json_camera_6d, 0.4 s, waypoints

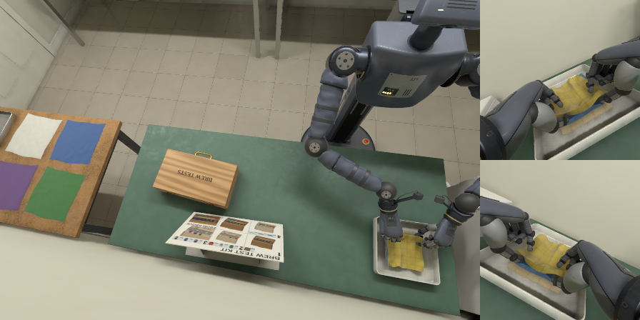R 640 309 1015, 41 55 73, -12 82 -56, 8, tips 15 30 124, 15 63 125, 6 44 74, -10 40 66, -22 39 60. L 730 322 999, -31 45 84, 28 -80 54, 9, tips 15 -30 125, 15 -64 125, 6 -44 74, -10 -40 66, -22 -39 60. Base. Camera 1960, -10 -35 -93
{"right": {"position": [0.640, 0.309, 1.015], "rotation": [0.906, -0.142, -0.398, -0.117, 0.821, -0.559], "gripper": 0.008, "thumb": [0.015, 0.030, 0.124], "index": [0.015, 0.063, 0.125], "middle": [0.006, 0.044, 0.074], "ring": [-0.010, 0.040, 0.066], "little": [-0.022, 0.039, 0.060]}, "left": {"position": [0.730, 0.322, 0.999], "rotation": [-0.910, -0.398, -0.118, 0.279, -0.797, 0.536], "gripper": 0.009, "thumb": [0.015, -0.030, 0.125], "index": [0.015, -0.064, 0.125], "middle": [0.006, -0.044, 0.074], "ring": [-0.010, -0.040, 0.066], "little": [-0.022, -0.039, 0.060]}, "base": [0.000, 0.000, 0.000]}

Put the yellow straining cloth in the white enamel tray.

{"right": {"position": [0.640, 0.306, 1.015], "rotation": [0.904, -0.128, -0.407, -0.114, 0.847, -0.520], "gripper": 0.009, "thumb": [0.015, 0.030, 0.124], "index": [0.015, 0.064, 0.125], "middle": [0.006, 0.044, 0.073], "ring": [-0.010, 0.040, 0.066], "little": [-0.021, 0.039, 0.059]}, "left": {"position": [0.731, 0.318, 1.000], "rotation": [-0.915, -0.385, -0.120, 0.279, -0.819, 0.502], "gripper": 0.010, "thumb": [0.015, -0.030, 0.125], "index": [0.016, -0.063, 0.125], "middle": [0.006, -0.043, 0.073], "ring": [-0.010, -0.041, 0.066], "little": [-0.021, -0.039, 0.059]}, "base": [0.000, 0.000, 0.000]}
